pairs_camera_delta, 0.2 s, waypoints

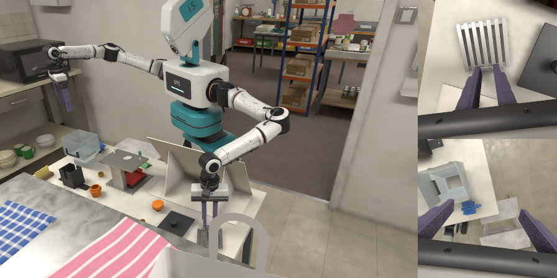R -719 -170 1406, 0 88 48, -66 -37 66, 128. L 3 316 1042, 0 91 41, -100 0 0, 23. Base. Camera 810, 0 -88 -48

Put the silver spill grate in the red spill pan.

L: position x=+0 y=-13 z=-7 rotation rx=-0.1 ry=+0.0 rz=+0.1 grip=-23 | base forward=+0 left=+0 turn_left=+0.0
